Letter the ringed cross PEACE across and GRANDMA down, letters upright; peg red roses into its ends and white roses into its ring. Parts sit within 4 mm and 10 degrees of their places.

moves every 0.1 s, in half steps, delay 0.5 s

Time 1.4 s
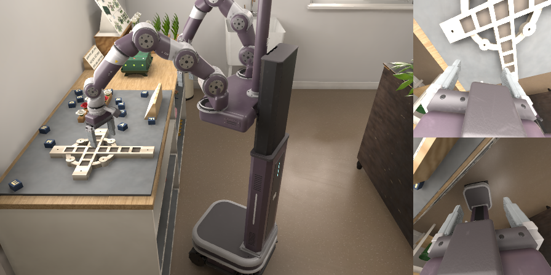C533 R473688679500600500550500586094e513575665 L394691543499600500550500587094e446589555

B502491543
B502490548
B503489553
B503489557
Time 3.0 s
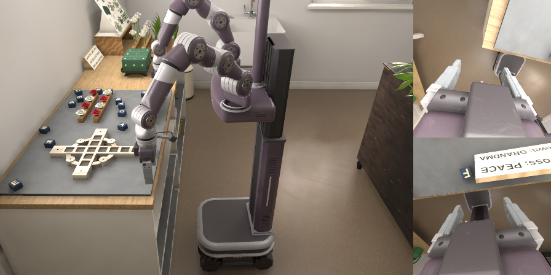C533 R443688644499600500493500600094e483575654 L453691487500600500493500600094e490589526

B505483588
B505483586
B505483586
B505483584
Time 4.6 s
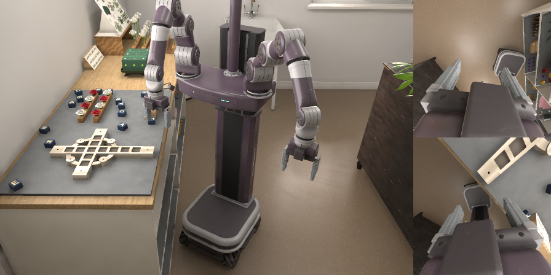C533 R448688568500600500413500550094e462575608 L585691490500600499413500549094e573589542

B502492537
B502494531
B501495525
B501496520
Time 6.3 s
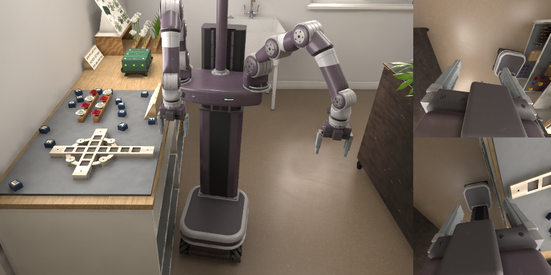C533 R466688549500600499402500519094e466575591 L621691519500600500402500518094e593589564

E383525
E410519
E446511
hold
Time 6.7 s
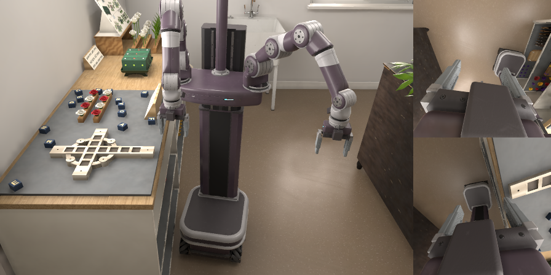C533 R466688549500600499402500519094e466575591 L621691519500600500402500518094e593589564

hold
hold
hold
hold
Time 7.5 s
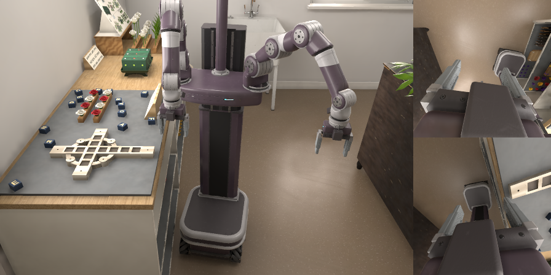C533 R466688549500600499402500519094e466575591 L621691519500600500402500518094e593589564

R405504559500526500460
R395504571500528500460
R393506576500530500471
R397506584502530501500
R400506587501530503500
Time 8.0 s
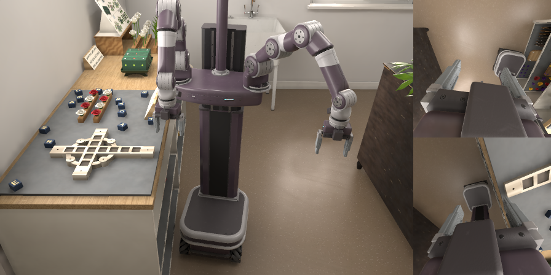C533 R459688552500600499403500525094e464574592 L621691519500600500402500518094e593589564

R404508593501530503500
R409508598501530503500
R411510603501528503500
R417510605502528501500
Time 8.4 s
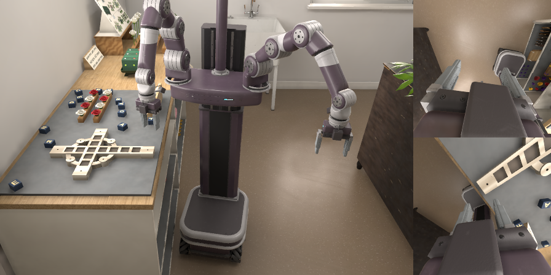C533 R437690567501600499411502545050e452572599 L621691519500600500402500518094e593589564

R423510607504528501500
R427510613503528503500
R433512615501528503500
R438514619502528501500
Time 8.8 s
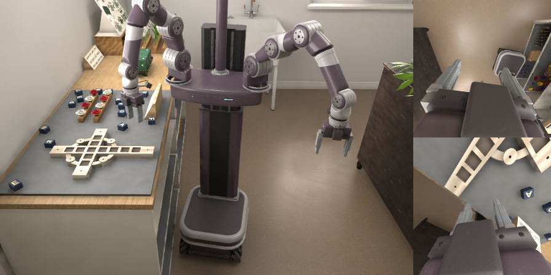C533 R417691587501600498423502563050e441572608 L621691519500600500402500518094e593589564

R444516620504530501500
R449516622504530501500
R454518626504528501500
R460522628504528501500
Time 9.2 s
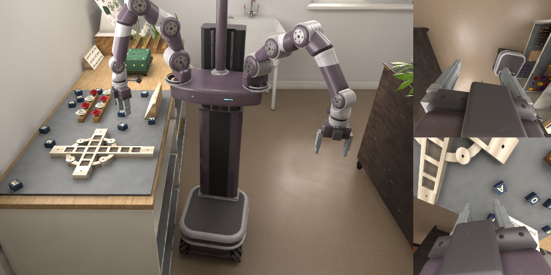C533 R401694610501600498437502578050e430574619 L621691519500600500402500518094e593589564

R468526629502530501500
R474530624502528501500
R482536614504526501500
R488542599504522501500
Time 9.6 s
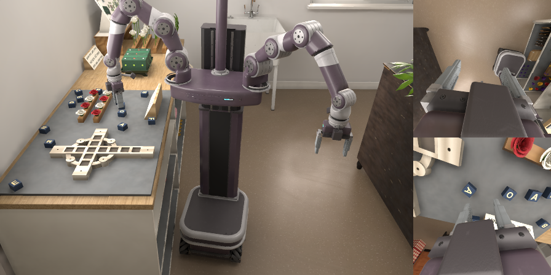C533 R390697635501600499455502589050e421577634 L621691519500600500402500518094e593589564

R493546571502516501500
R498546546502512501500
R499534523
R499518508
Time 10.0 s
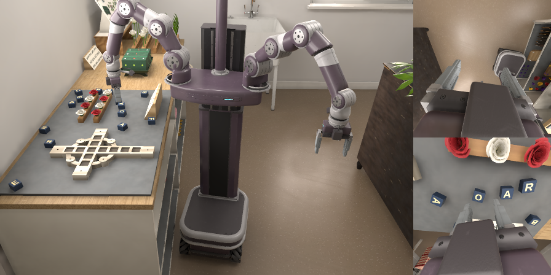C533 R383703661501600499474502597050e415584650 L621691520500600499402500518094e593589564

hold
hold
hold
R502500501
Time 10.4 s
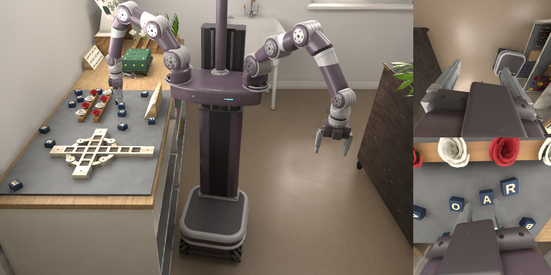C533 R382713675501600499485501599050e411593661 L620691520500600499402500518094e593589564

R502500501500500500494
R499500508
R498502514
R498514512
R501528504
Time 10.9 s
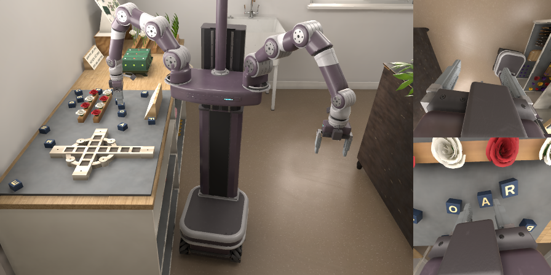C533 R382714675500600500485500599050e410595662 L621691519500600499402500518094e593589564

R499532502
R500528500
R500516500
R502506501502500501460
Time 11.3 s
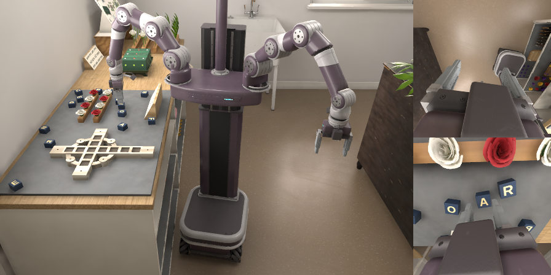C533 R382715677500600500485500599044e410595663 L621691519500600499402500518094e593589564

R502500501500500500460
R500500500500500500465
hold
hold
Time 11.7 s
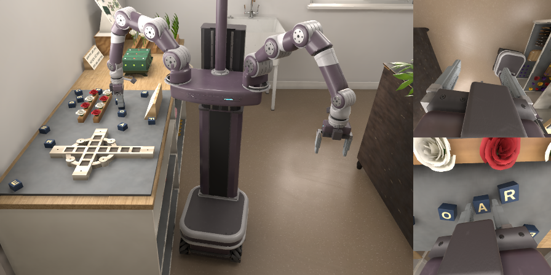C533 R382721677500600500485500599044e407600665 L620691520500600499402500518094e593589564

R500498500
R501494498
R501476492
R499456479
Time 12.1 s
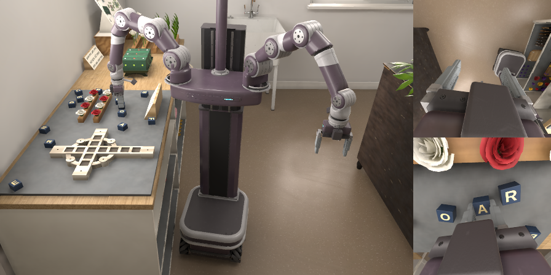C533 R382722677500600500485500599035e407601665 L621691520500600499402500518094e593589564

R496450448502502501500
R493452420501504503500
R492462396501504503500
R491472381501504503500
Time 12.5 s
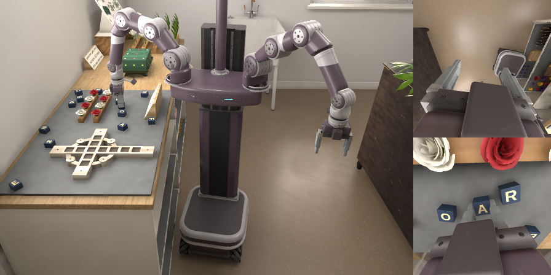C533 R382721677500600500485500599035e407601664 L620691520500600499402501518094e593589564

R489482374501504503500
R489488374499506502500
R489492372499506502500
R489496372499506502500
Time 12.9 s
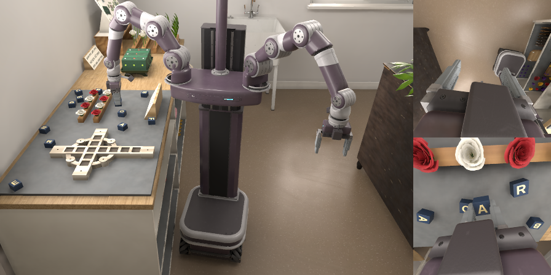C533 R380711664499600502487498599035e410592656 L621691520500600499402501518094e593589564

R489498372501504503500
R489500374501504503500
R489500372501504503500
R489502374499506504500
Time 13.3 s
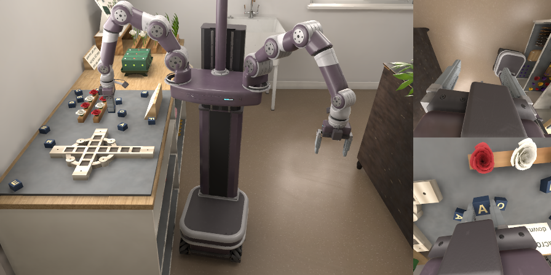C533 R378707638497600504491496600035e410588637 L620691519501600499402501518094e592589564

R487502372499506504500
R487502372499504504500
R488502376501504503500
R489504387501504503500
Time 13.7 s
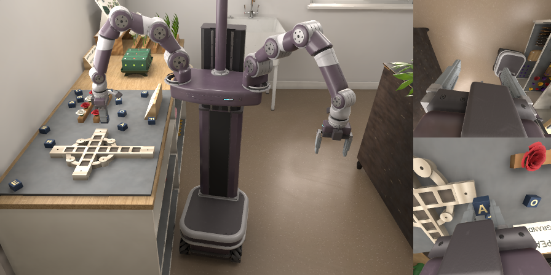C533 R375707610496600506495493600035e411589619 L621691519500600499402501518094e592589564

R492508409499504502500
R495510433
R497510463497502501500
R499508489
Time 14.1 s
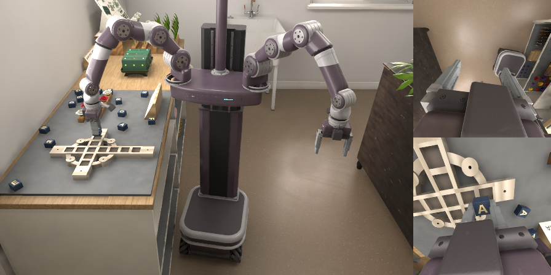C533 R373707583493599508499492600035e413594603 L621691519500600499402501518094e593589564

R497504501499500502500
hold
hold
hold
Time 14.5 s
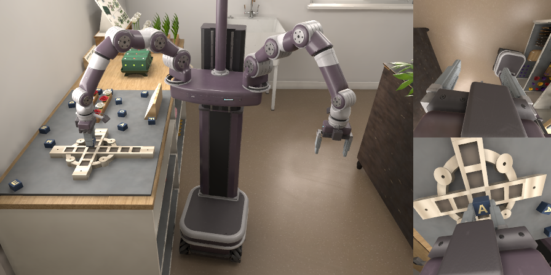C533 R371709565493599509501491600035e413602592 L621691519500600500402500518094e593589564

hold
R501498503
R503496505
hold
hold
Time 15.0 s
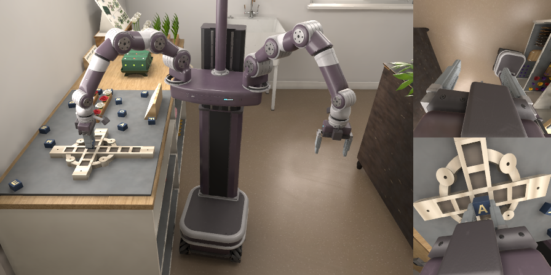C533 R371710564492599508502492600035e413604591 L621691519500600499402500518094e593589564

hold
R499510504
R498520508497500501500
R498520506
R499514502
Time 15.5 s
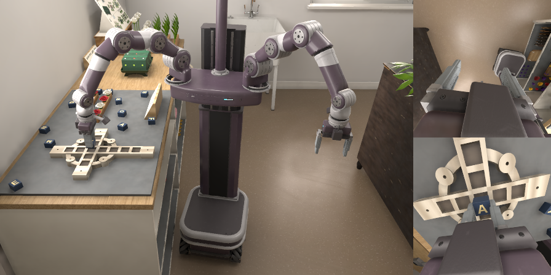C533 R371710565492599508502492600035e413603591 L621691519500600499402500518094e593589564

R503508499
R505506497499500497500
R502512501490500491500
R501518504484500484500
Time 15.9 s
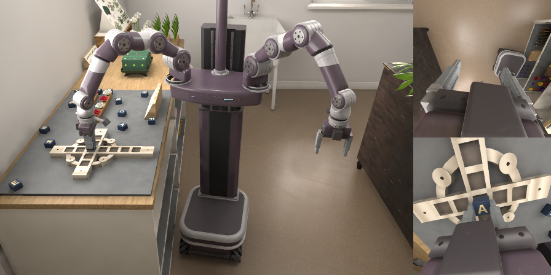C533 R371713565492599508502492600035e413605591 L621691519500600500402500518094e593589564

R500512506487500487500
hold
hold
hold
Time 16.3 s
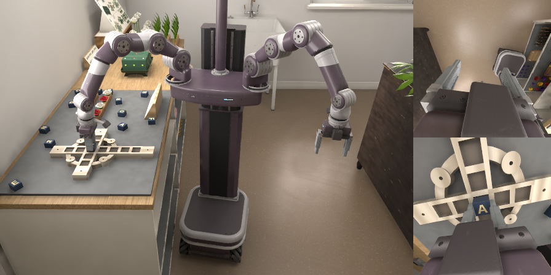C533 R371715565493600506502494600035e412606590 L621691519500600499402500518094e593589564

R499500502500500500515
hold
hold
hold
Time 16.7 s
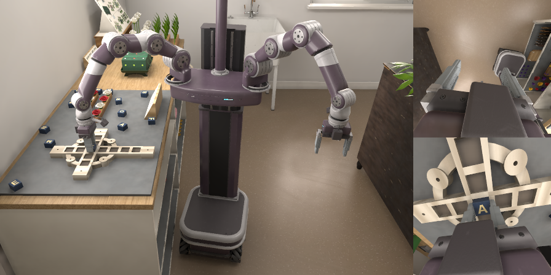C533 R371717565500600499501501600035e409608593 L620691519500600499402500518094e593589564

R502494501
R501480503
R504466508500502500500
R512466527499506497500
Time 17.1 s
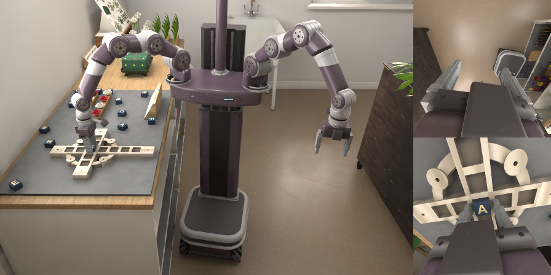C533 R371717565500600500501500600050e409609593 L621691519500600499402500518094e593589564

R522476549499512496500
R533486574497518495500
R540494591498522493500
R545496601498524493500
R547498606499526491500
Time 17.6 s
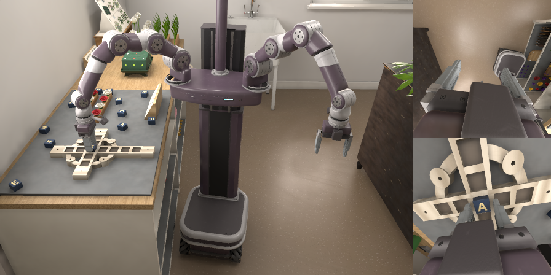C533 R371714566500600499502501600050e410606594 L620691519500600500402500518094e593589564

R549498607499528491500e496470558 Le499500502
R549500607501526492500
R547502602501524490500
R543504594501522490500
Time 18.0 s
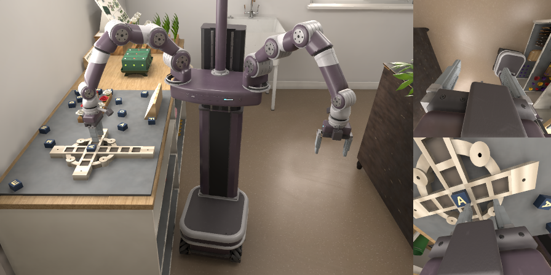C533 R377711580503600497514502599050e411597602 L621691519500600500402500518094e593589564

R534506574500518494500
R524510554501514496500
R513510530
R504510512
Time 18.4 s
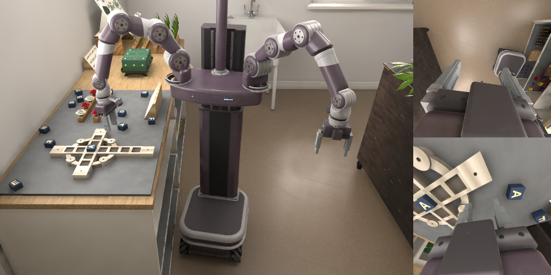C533 R387711602508600495533502595050e411591615 L621691519500600499402500518094e592589564

hold
hold
hold
hold
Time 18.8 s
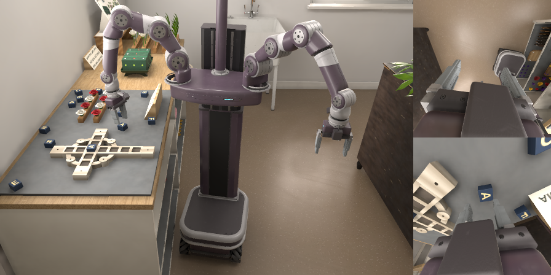C533 R395712618512599493545501589050e410590626 L621691519500600499402500518094e592589564

R496514505
R494530506
R496534505
R499530504
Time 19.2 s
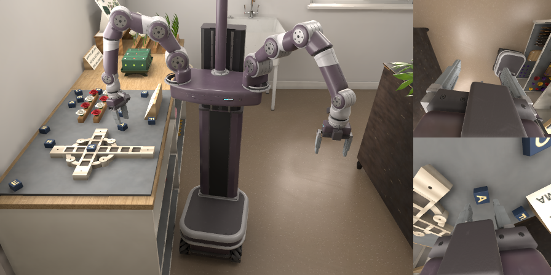C533 R395713619512599494546500589050e409591626 L620691519500600500402500518094e592589564

R499518502500500500500
R502506501500498500460
R502500501500500500460
R499498502500500500460
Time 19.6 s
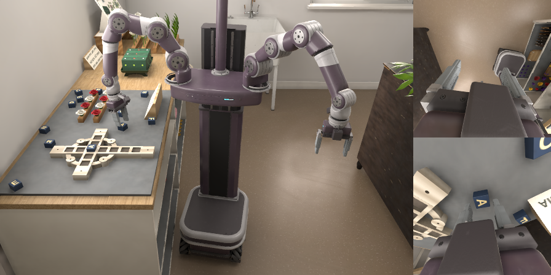C533 R394718620512599494546500589050e407594626 L621691519500600499402500518094e592589564

R499498502500500500490
R499498502500500500490
R501498503500500500490
R502494501
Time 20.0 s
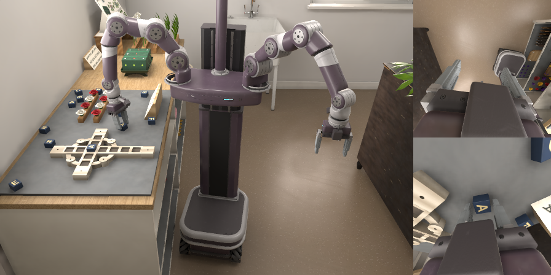C533 R394721620513599494545500589035e405597626 L620691519500600499402500518094e592589564

R504472495499494502500
R506450487499484502500
R517444468499464502500
R528448448501442503500
R535460433502426501500
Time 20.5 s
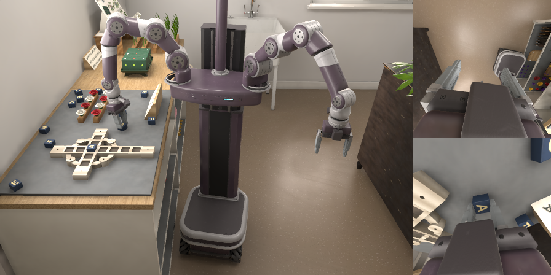C533 R394721620513599494546499589035e405597626 L620691519500600499402500518094e592589564

R537474426500418500500
R536486423501414498500
R538492422501412496500
R538496422500414494500
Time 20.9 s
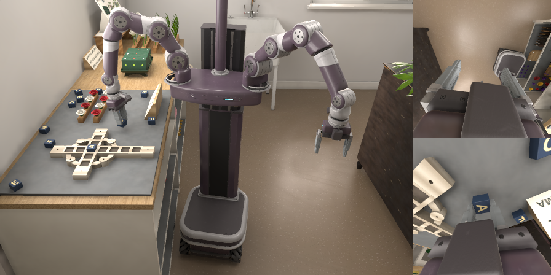C533 R396713616512599496533500594035e411590623 L620691519500600499402501518094e592589564

R538498422501414492500
R538500422501414490500
R538502422501414490500
R538504424502418488500
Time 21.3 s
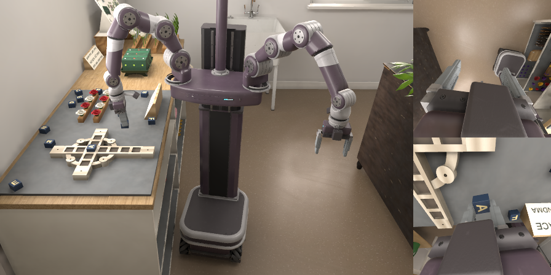C533 R404707601511599505475498597035e420585610 L621691519500600499402501518094e592589564

R534504429501422485500
R528508442500436487500
R520510458501454490500
R511510478500474494500
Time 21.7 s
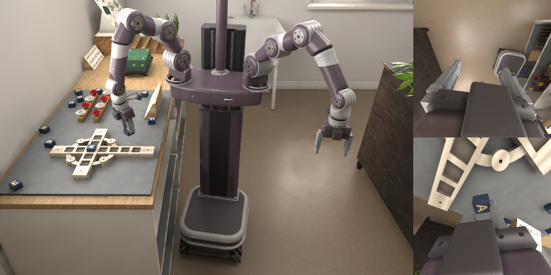C533 R412706583510599514423499563035e427587596 L621691519500600499402501518094e592589564

R504508495
R499506502
hold
hold
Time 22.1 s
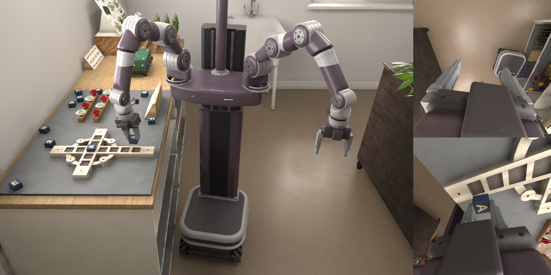C533 R419707568508597521401506513035e433591585 L621691519500600499402500518094e592589564

R499498502
R499500502
R500510500
R501522498499500502500
